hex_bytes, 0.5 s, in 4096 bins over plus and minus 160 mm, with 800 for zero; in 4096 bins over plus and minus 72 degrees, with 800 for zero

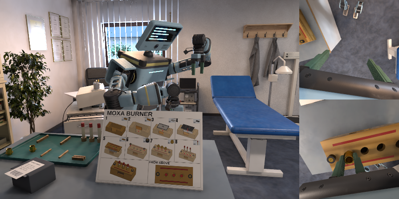R 115 400 1116, -1 100 0, -99 -1 13, 24. L 313 138 1443, 0 100 0, 62 0 79, 110. Base. Camera 512, 0 21 98, 100 1 0

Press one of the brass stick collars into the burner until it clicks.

8027FE87A800800800D97800800800800800800000800800800
